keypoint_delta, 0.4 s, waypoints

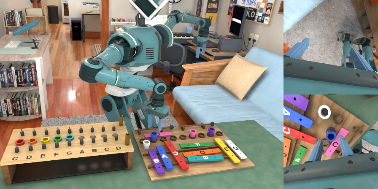R 100 614 999, 0 100 -1, -83 0 56, 43. L 428 410 1644, 0 100 0, -51 0 -86, 110. Base. Camera 704, 3 41 91, 100 -6 0

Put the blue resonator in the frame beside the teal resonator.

R499534500502499502501500502 B500500500
